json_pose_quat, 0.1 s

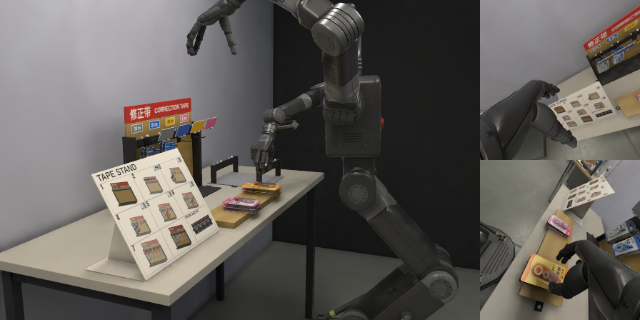R 338 -183 117, 0 0 -100, 27 96 0, 48, tips 15 15 124, 23 79 125, 6 79 125, -10 40 66, -21 39 60. L 369 365 567, 0 0 -100, -100 0 0, 96, tips 15 12 123, 21 -106 124, 4 -106 125, -13 -107 122, -28 -104 102. Base. Camera -78 1749 542, 26 -95 -19, -97 -26 -1
{"right": {"position": [0.338, -0.183, 0.117], "rotation": [0.000, -0.138, -0.990, 0.001], "gripper": 0.048, "thumb": [0.015, 0.015, 0.124], "index": [0.023, 0.079, 0.125], "middle": [0.006, 0.079, 0.125], "ring": [-0.010, 0.040, 0.066], "little": [-0.021, 0.039, 0.060]}, "left": {"position": [0.369, 0.365, 0.567], "rotation": [0.002, 0.707, -0.707, 0.001], "gripper": 0.096, "thumb": [0.015, 0.012, 0.123], "index": [0.021, -0.106, 0.124], "middle": [0.004, -0.106, 0.125], "ring": [-0.013, -0.107, 0.122], "little": [-0.028, -0.104, 0.102]}, "base": [0.000, 0.000, 0.000]}

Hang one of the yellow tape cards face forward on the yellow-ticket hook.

{"right": {"position": [0.339, -0.182, 0.105], "gripper": 0.049, "index": [0.023, 0.078, 0.125], "little": [-0.021, 0.039, 0.059]}, "left": {"position": [0.369, 0.364, 0.567]}}
